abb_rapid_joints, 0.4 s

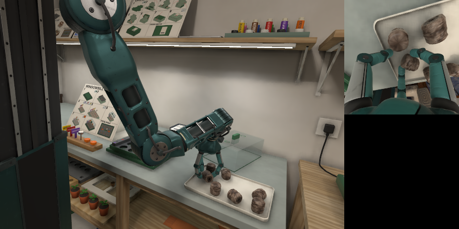R joints -40 19 89 36 -94 116, 367 317 26, 1 -3 -100, 36 -93 3, 45, tips 0 -31 153, 27 15 153, -27 16 153. Torso joints 727. Base. Camera 289 -395 421, -9 97 -24, 99 11 7
MoveAbsJ [-39.7,18.9,89.4,36.0,-93.5,115.6], vmax, fine, tool0;
g_MoveTo 45.4;
Set_thumb [0.0,-31.2,152.7];
Set_index [26.6,15.4,152.8];
Set_middle [-26.9,15.5,152.5];
Set_torso [727.0];
Set_base [0.0,0.0,0.0];

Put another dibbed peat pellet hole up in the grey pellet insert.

MoveAbsJ [-30.5,15.8,89.6,52.7,-92.0,107.8], vmax, fine, tool0;
g_MoveTo 46.5;
Set_thumb [0.0,-31.3,152.7];
Set_index [27.1,15.5,153.0];
Set_middle [-27.0,15.4,152.9];
